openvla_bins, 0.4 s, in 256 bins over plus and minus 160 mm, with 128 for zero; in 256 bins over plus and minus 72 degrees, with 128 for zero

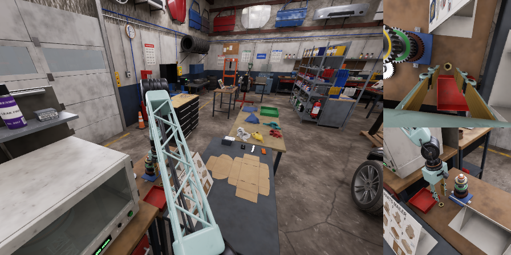R -260 393 1201, 0 90 45, 91 19 -37, 51. Camera 989, 0 -90 -43

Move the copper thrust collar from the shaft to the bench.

117 59 108 127 146 136 90
